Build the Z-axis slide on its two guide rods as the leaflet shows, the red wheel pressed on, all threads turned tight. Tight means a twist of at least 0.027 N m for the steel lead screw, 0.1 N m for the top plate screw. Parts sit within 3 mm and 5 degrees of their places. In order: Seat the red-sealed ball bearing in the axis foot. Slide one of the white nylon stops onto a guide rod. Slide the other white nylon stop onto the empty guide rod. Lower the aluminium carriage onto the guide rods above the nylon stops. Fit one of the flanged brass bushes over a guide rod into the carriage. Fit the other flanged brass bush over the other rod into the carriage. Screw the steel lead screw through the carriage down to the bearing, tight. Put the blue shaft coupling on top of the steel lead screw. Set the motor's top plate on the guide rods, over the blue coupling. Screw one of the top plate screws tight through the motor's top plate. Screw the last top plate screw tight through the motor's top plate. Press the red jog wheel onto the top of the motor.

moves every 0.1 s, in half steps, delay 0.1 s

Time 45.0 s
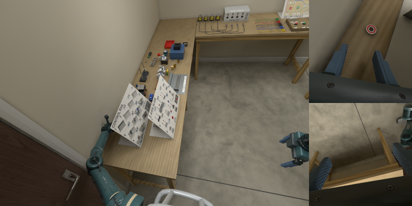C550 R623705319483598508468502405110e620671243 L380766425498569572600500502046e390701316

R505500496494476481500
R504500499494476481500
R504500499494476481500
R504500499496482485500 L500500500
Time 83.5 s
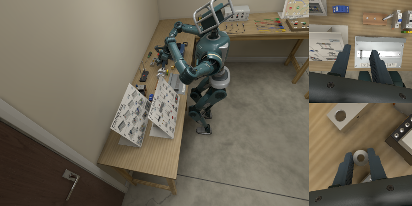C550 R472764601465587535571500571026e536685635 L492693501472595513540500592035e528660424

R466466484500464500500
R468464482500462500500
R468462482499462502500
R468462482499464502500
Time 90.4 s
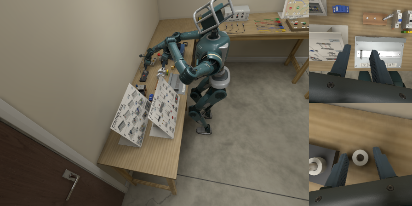C550 R431772599451587489479500598035e529704620 L492693501472595513540500592035e528660424

R501500498500500500465
hold
R500500500
R500498500
R503482497
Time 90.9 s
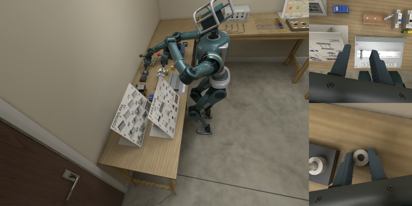C550 R431772598451587489479500598026e529704620 L492693501472595513540500592035e528660424

R508462494
R523440483500498500500
R536428471500496500500e514438542
R543420466500496500500e518432540 Le501500498
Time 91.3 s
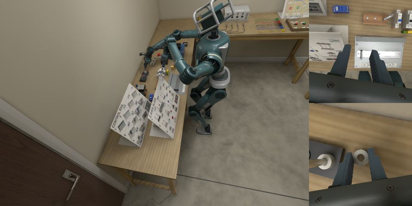C550 R435763596451586489478500598026e531695627 L492693501472595513540500592035e528660424

R543418463498496499500e516440530
R536418459498496499500e514446518
R527418451
R516420445500498500500
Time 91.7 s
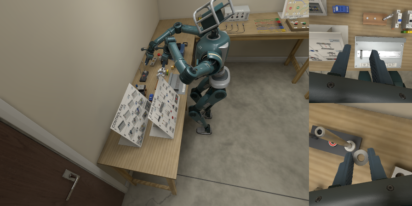C550 R443745588451586488475500597026e534683632 L492693501472595513540500592035e528660424

R506418441500496500500
R499426443
R496434446500496500500
R496450456
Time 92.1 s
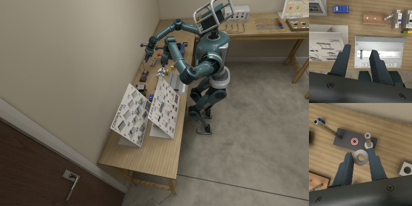C550 R445729575452587487473500596026e532675626 L492693501472595513540500592035e528660424

R495464469
R495482485 L500500500
hold
hold
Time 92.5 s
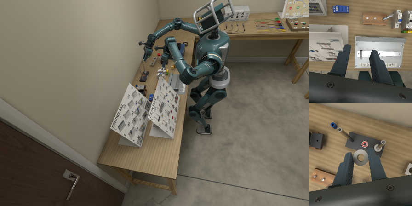C550 R444722570452587487472499596026e531673622 L492693501472595513540500592035e528660424

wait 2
R502500501
R502500504 B500500501
R502500507 B500501502
R502500513 B500501504
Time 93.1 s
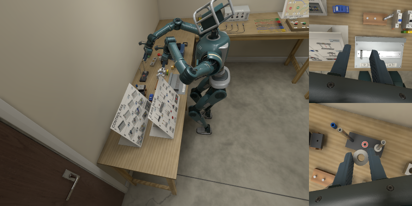C550 R444722570452587486472500596026e531673623 L492693501472595513540500592035e529660424

R504500517500502500500 B500502505
R505500521 B500503507
R506500524500504500500 B500503508
R507500528 B500504510
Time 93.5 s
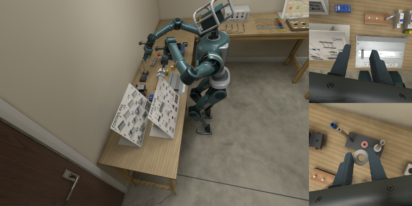C550 R444722571452586486472500596026e531673624 L492693498471595512538500592035e530660422

R510500534499504499500 B500504511
R511500538499506499500 B500505513
R511500541500506500500 B500505514
R511500544503506500500 B500506515
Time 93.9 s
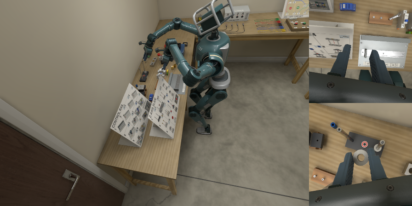C550 R444722571452587486472500596026e530673625 L493693492471595511535500594035e534660417

R512500548501508499500 B500506517
R515500552500508500500 B500507518
R516500554500508500500e528492537 B500507519
R516500559500508500500 B500508519
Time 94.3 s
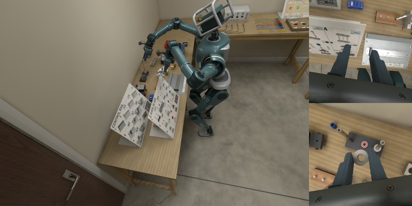C550 R444722571452586486472500596026e529672626 L495693484470595510530500595035e540660411

R517500560500508500500 B500508521
R517502562500508500500 B500508521
R518500564500510500500 B499508522
R518500568502510499500 B499509523
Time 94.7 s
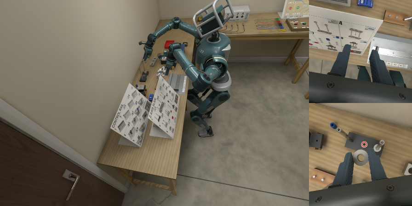C550 R444722571452586486472500596026e529672627 L497693474470595508524500597035e547660404

R519498569502510499500 B500509524
R520500568500510500500 B500509524
R520500570500510500500 B500509524
R519500572499510498500e537502538 B500510524
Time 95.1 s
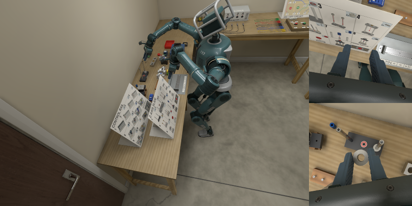C550 R444722571452587487473500596026e528674627 L501693463469595506517499599035e556660397

R520500571500510500500e542500539 B500510525
R520500571500510500500 B500510525
R521500572500510500500 B500509524
R520500572500510500500 B499509524
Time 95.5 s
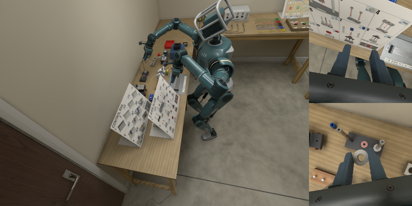C550 R444722571452587486473500596026e529675627 L506693452469595503510500600035e565660390

R518500571502510499500 B499509524
R520500569502510499500 B500509524
R520500567500510500500 B500509523
R518502567499508498500 B500509523
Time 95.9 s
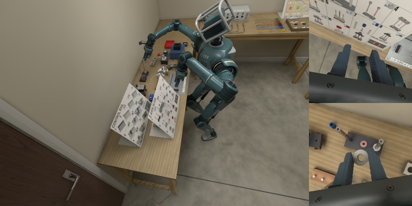C550 R444722571452587487473500596026e530678626 L511693442469595501502499600035e575660384

R518500565500508500500 B500509522
R518500562500510500500 B500508522
R516500561500510500500 B500508521
R516500558500508500500 B500508520
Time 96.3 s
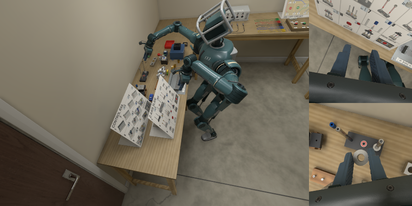C550 R444722571452587486473500596026e531681624 L517693432469595499496499600035e584660379

R516500554500506500500 B500507519
R513500551502506499500 B500506517
R512502549502508499500 B500506516
R512502545500508500500 B500506515
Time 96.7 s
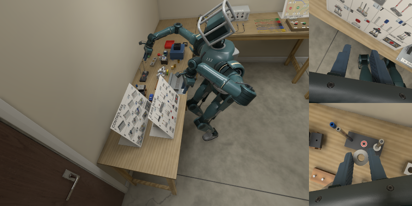C550 R444722571452587487473500596026e532684622 L522693425469595497490500600035e591660376

R512500540500506500500 B500506515
R511500539500504500500 B500505513
R509500535500504500500 B499504511
R509500529500504500500 B499504510
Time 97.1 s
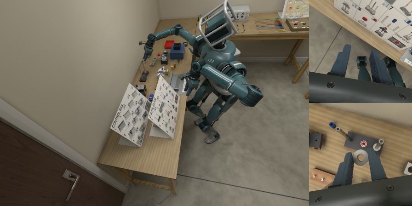C550 R444722571452587487473500596026e533687620 L526693419469595496486500599035e597660373

R507500523500504500500 B500504509
R506500519 B501503507
R502500516500502500500 B500502505
R503500512 B500501504
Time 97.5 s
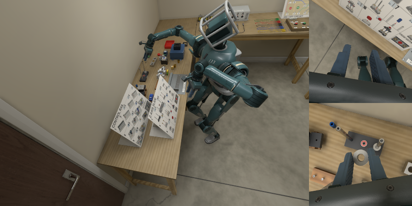C550 R444722571452587487472500596026e533688619 L528693416469595495483500599035e601660372

R502500508
hold
hold
hold
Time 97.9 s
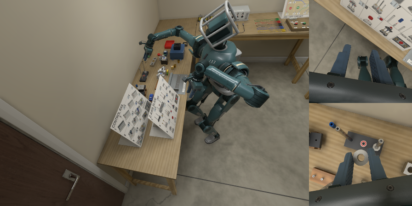C550 R444722571452587486472500596026e533689619 L529693416469595495483500599035e601660372

hold
hold
R489506484
R480510466
R470516452
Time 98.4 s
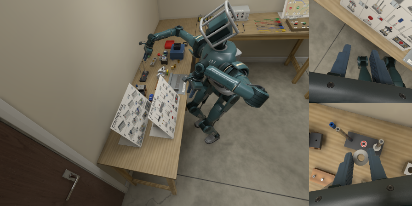C550 R443723569452587486472500596026e530687617 L529693416469595495483500599035e601660372

R466516445
R470514452
R480510464
R489506482
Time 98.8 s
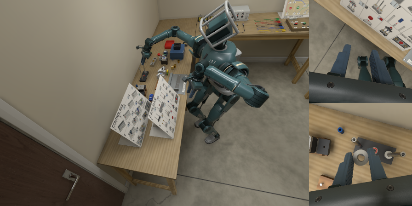C550 R437726559452587487473500596026e522685611 L529693416469595495483500599035e601660372

hold
hold
hold
hold
R482500495
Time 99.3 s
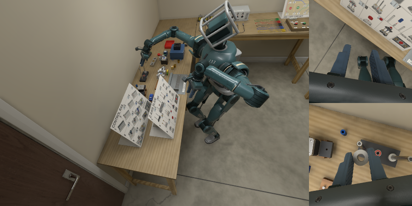C550 R436727557452587486472500596026e522684611 L529693416469595495483500599035e601660372

R466504489
R466510489
R478514494
R489516497
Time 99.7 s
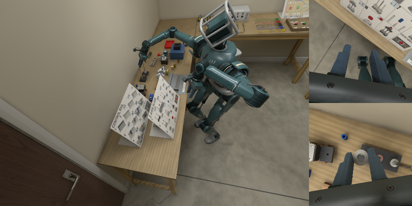C550 R430728555452587486472500596026e517684607 L529693416469595495483500599035e601660372

R498522499
R500530500
R500540500
R500556500500498500500
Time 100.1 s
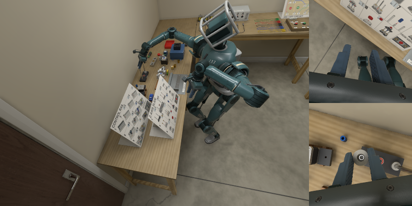C550 R429734555452587486473500596026e516685607 L529693416469595495483500599035e601660372

R500572500e498510499
R500580500
R500580500
R502580499
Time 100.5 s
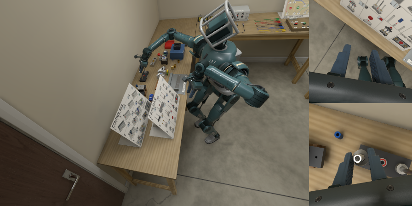C550 R429749555452587486472500596026e515688606 L529693416469595495483500599035e601660372

R500576500
R500562500
R500544500
R500528500
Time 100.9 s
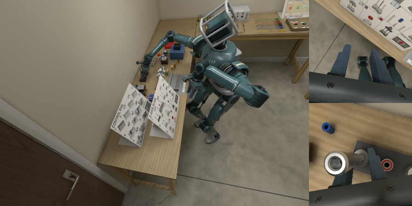C550 R429764555452587486472500596026e513692604 L529693416469595495483500599035e601660372

R500520500
hold
R500502500
hold
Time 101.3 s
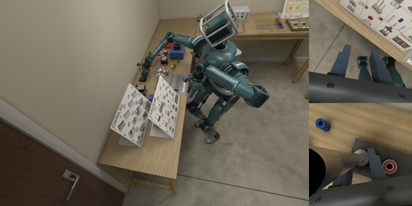C550 R429768555452587486472500596026e513693604 L529693416469595495483500599035e601660372

hold
R500502500500500500518
hold
hold
hold
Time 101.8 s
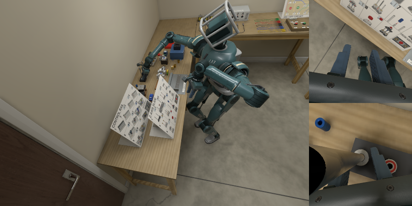C550 R429768555452587486472500596044e513693604 L529693416469595495483500599035e601660372

R500498500
hold
R509494504501496498500
R527488507503490495500
R547480514504482491518
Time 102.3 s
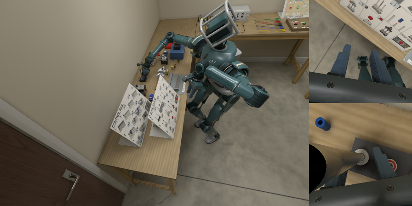C550 R431767555453587485470500595044e514692605 L529693416469595495483500599035e601660372

R566476521505476486500
R570474537506470486500
R561474556508468485500
R547478574510468483500
